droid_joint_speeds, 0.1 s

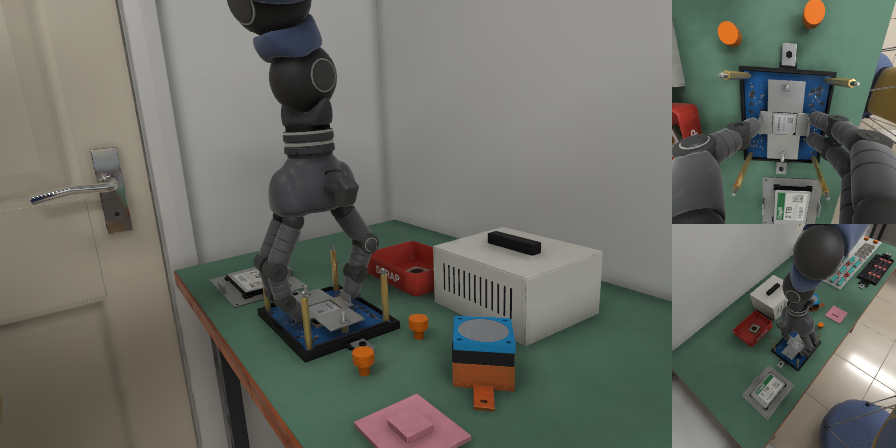R joints 125 12 -111 123 -61 21 14, 546 81 41, 0 0 -100, -99 -11 0, 62, tips 0 -42 176, 15 42 178, -15 42 178. Torso joints 514. Camera 363 -451 277, 35 90 -25, 92 -38 -8

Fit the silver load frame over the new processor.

[-0.02, -0.01, -0.01, 0.00, 0.00, -0.02, 0.01, 0.69, 0.000, 0.000, 0.000, 0.000, 0.000, 0.000, 0.000, 0.000, 0.000, 0.000]
